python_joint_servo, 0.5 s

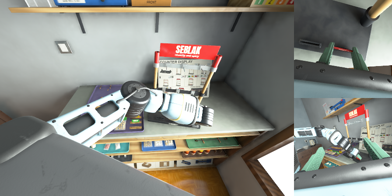R joints -4 46 29 109 146 -69 106, 362 -366 293, 40 90 18, 91 -40 -1, 101. L joints 94 -10 -113 61 60 -68 -84, 564 -71 55, 53 12 -84, 19 -98 -2, 45. Torso joints 503. Base. Head 21 42. Camera 112 30 584, 69 26 -67, 35 -94 0
right.servo_j([-0.075, 0.810, 0.505, 1.897, 2.546, -1.204, 1.847])
right.gripper.move(0.101)
left.servo_j([1.647, -0.181, -1.974, 1.061, 1.039, -1.191, -1.470])
left.gripper.move(0.045)
torso.move(0.503)
base.move(0.000, 0.000, 0.000)
head.move(0.362, 0.734)

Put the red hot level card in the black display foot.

left.servo_j([1.640, -0.169, -1.977, 1.078, 1.020, -1.173, -1.444])
left.gripper.move(0.057)
